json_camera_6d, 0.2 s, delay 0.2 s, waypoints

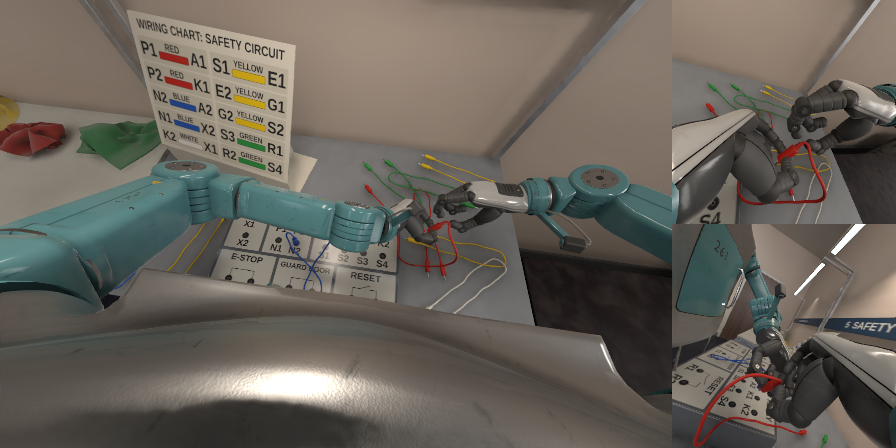R 215 -6 456, -57 46 68, -79 -51 -33, 10, tips 18 29 106, 18 65 108, 7 43 75. L 209 18 474, 83 48 28, -13 66 -74, 1, tips 18 -35 106, 18 -57 108, 6 -45 63. Base. Camera 1425, 0 -44 -90
{"right": {"position": [0.215, -0.006, 0.456], "rotation": [-0.200, 0.727, -0.657, -0.794, -0.513, -0.327], "gripper": 0.010, "thumb": [0.018, 0.029, 0.106], "index": [0.018, 0.065, 0.108], "middle": [0.007, 0.043, 0.075]}, "left": {"position": [0.209, 0.018, 0.474], "rotation": [0.538, -0.582, -0.610, -0.128, 0.658, -0.742], "gripper": 0.001, "thumb": [0.018, -0.035, 0.106], "index": [0.018, -0.057, 0.108], "middle": [0.006, -0.045, 0.063]}, "base": [0.000, 0.000, 0.000]}

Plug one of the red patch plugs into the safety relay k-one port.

{"right": {"position": [0.211, 0.000, 0.461], "rotation": [-0.200, 0.727, -0.657, -0.793, -0.513, -0.327], "gripper": 0.010, "thumb": [0.017, 0.029, 0.106], "index": [0.018, 0.065, 0.107], "middle": [0.007, 0.043, 0.075]}, "left": {"position": [0.209, 0.017, 0.474], "rotation": [0.538, -0.582, -0.609, -0.128, 0.658, -0.742], "gripper": 0.000, "thumb": [0.019, -0.042, 0.103], "index": [0.019, -0.051, 0.104], "middle": [0.006, -0.044, 0.064]}, "base": [0.000, 0.000, 0.000]}
